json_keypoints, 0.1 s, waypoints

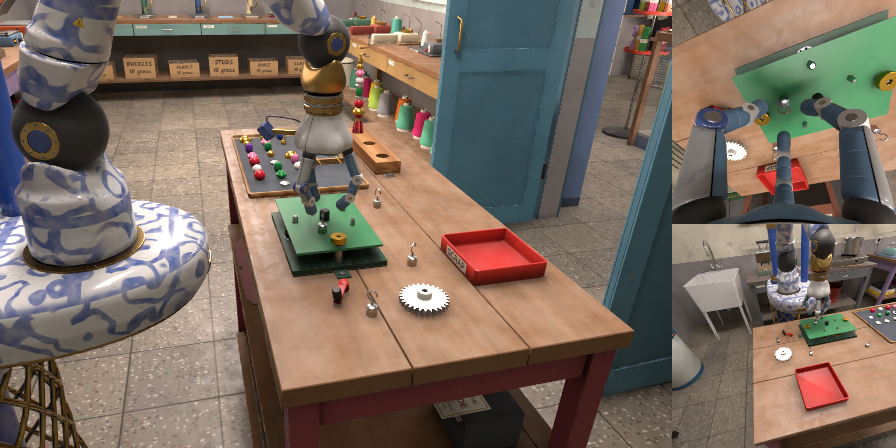R 418 43 951, 0 1 -100, 76 65 1, 44, tips 0 -30 146, 26 15 146, -26 15 146. Base. Camera 219 -740 1300, 25 87 -44, 96 -27 2
{"arm": {"points": [418.1, 41.8, 1071.1, 394.1, 22.4, 950.9, 442.4, 63.7, 951.4], "thumb": [0.0, -29.6, 146.2], "index": [25.9, 15.0, 146.4], "middle": [-25.9, 14.7, 146.3]}, "base": [0.0, 0.0, 0.000]}

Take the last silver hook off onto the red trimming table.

{"arm": {"points": [418.1, 43.6, 1050.1, 397.1, 26.8, 930.0, 439.0, 62.2, 930.2], "thumb": [0.0, -25.6, 146.2], "index": [21.9, 13.0, 146.4], "middle": [-21.9, 12.7, 146.3]}, "base": [0.1, -0.2, 0.000]}
